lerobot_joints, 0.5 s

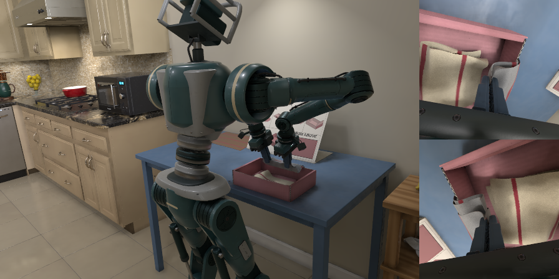R joints 92 39 -124 126 50 -57 12, 372 -121 885, 28 13 -95, -96 4 -28, 4. L joints 65 19 -94 113 46 -82 8, 371 -19 885, 28 -14 -95, 96 4 28, 3. Torso joints 454. Base. Camera -705 -838 1374, 65 71 -28, 73 -68 -7
{"right_j1.pos": 91.9, "right_j2.pos": 39.2, "right_j3.pos": -124.4, "right_j4.pos": 126.1, "right_j5.pos": 50.3, "right_j6.pos": -56.9, "right_j7.pos": 12.3, "right_grip.pos": 3, "left_j1.pos": 65.0, "left_j2.pos": 18.8, "left_j3.pos": -94.2, "left_j4.pos": 112.5, "left_j5.pos": 46.1, "left_j6.pos": -81.5, "left_j7.pos": 7.7, "left_grip.pos": 3, "t1.pos": 454.2, "forward.pos": 0.0, "left.pos": 0.0, "turn_left.pos": 0.0}

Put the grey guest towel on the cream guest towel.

{"right_j1.pos": 83.7, "right_j2.pos": 39.2, "right_j3.pos": -126.3, "right_j4.pos": 131.7, "right_j5.pos": 33.6, "right_j6.pos": -63.5, "right_j7.pos": 23.3, "right_grip.pos": 0, "left_j1.pos": 60.4, "left_j2.pos": 17.8, "left_j3.pos": -99.5, "left_j4.pos": 117.3, "left_j5.pos": 35.6, "left_j6.pos": -84.1, "left_j7.pos": 15.4, "left_grip.pos": 0, "t1.pos": 454.2, "forward.pos": 0.0, "left.pos": 0.2, "turn_left.pos": 0.0}
